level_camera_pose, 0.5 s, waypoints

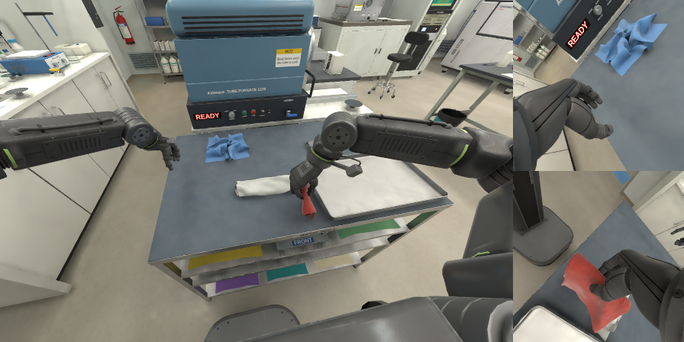R 144 401 293, 32 94 7, -92 33 -19, 2, tips 13 33 103, 18 49 105, 3 48 105, -11 44 103, -23 46 92. L -289 412 435, 0 99 -14, 3 -14 -99, 41, tips 13 -13 105, 18 -66 105, 3 -66 105, -11 -67 102, -23 -68 91. Base. Camera 504, 0 72 69, 100 0 0
R536600323532594507408533481002t500500500i500500500m500500500r500500500l500500500 L428603359500599486503486401041t500500500i500500500m500500500r500500500l500500500 B500500500

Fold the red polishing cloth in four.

R531604322540591508411541482000t501508497i500493498m500498499r500499500l500499500 Lt500501500
